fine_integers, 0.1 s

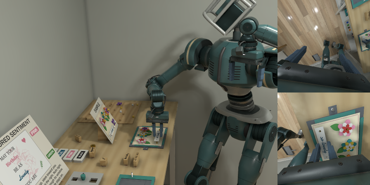R 367 -210 39, -1 -1 -100, 63 -78 0, 23. L 319 239 408, 0 0 -100, 0 -100 0, 110. Base. Camera 1398 903 790, -60 -73 -33, -76 65 -4
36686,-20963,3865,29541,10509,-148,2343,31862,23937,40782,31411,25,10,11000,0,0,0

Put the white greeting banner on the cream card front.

36504,-21045,3165,29547,10506,-149,1918,31867,23914,40798,31410,28,10,11000,0,1,1
